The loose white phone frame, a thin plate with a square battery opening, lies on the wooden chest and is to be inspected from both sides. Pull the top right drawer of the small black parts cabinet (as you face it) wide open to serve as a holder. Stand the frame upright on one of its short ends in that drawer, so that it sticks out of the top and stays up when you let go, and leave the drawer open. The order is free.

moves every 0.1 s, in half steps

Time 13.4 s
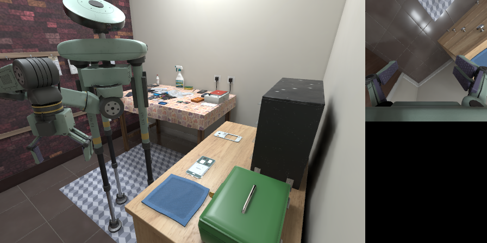C523 R412575361500600500598500517120e341532413

R500500500500500500460
R502500500500500500460
R506500501500500498460
R521496504499502494460
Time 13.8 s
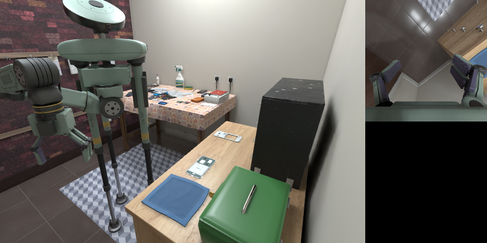C523 R413575361501600500598499517107e341532413

R541492507497504488460
R568490510496508482460
R590488514495510474460
R607484516495512470460
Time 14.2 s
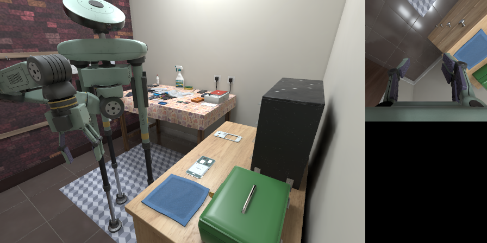C523 R428572363515599496598485512071e343533410

R613482517492512469460e518502478
R615480517492512467460e522498477
R619480519492512465500e521500475
R619480519494512464500e523502473
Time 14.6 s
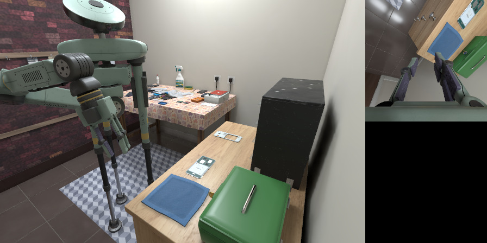C523 R452568367536593489593464505034e347533405

R619480519494514464500
R613480521492514467500
R614480525492512465500
R609480534492512463500e530518464
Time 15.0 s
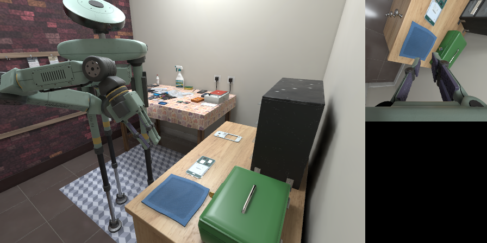C523 R476564371555581480583444499026e354531399

R600480543492514463500e529514469
R595480556491516461500e533514468
R588478562492514463500e539506469
R586480569491514461500e550502466
